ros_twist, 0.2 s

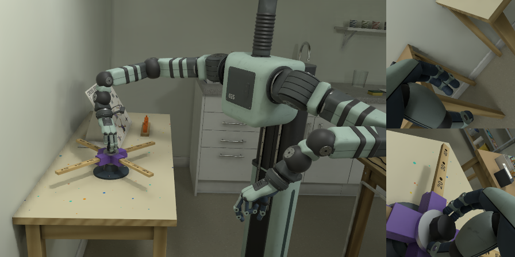R 481 -309 106, 0 1 -100, 7 100 1, 41, tips 12 12 104, 20 66 105, 5 66 105, -9 33 55. L 301 319 117, -1 1 -100, -88 48 1, 34, tips 12 -16 104, 20 -63 106, 5 -63 105, -8 -34 56. Base. Camera 877 919 620, -50 -81 -31, -86 51 7

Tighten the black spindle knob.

right_twist: {linear: {x: 0.001, y: 0.001, z: -0.002}, angular: {x: 0.00, y: 0.00, z: -0.02}}
right_gripper: {position: 0.032}
right_thumb: {thumb_x: 0.004, thumb_y: 0.026, thumb_z: 0.000}
right_index: {index_x: 0.000, index_y: -0.023, index_z: 0.000}
right_middle: {middle_x: 0.000, middle_y: -0.023, middle_z: 0.000}
right_ring: {ring_x: 0.000, ring_y: 0.000, ring_z: 0.000}
left_twist: {linear: {x: 0.000, y: 0.000, z: 0.000}, angular: {x: 0.00, y: 0.00, z: 0.00}}
left_gripper: {position: 0.035}
left_thumb: {thumb_x: 0.000, thumb_y: 0.000, thumb_z: 0.000}
left_index: {index_x: 0.000, index_y: 0.000, index_z: 0.000}
left_middle: {middle_x: 0.000, middle_y: 0.000, middle_z: 0.000}
left_ring: {ring_x: 0.000, ring_y: 0.000, ring_z: 0.000}
cmd_vel: {linear: {x: 0.000, y: 0.000}, angular: {z: 0.00}}
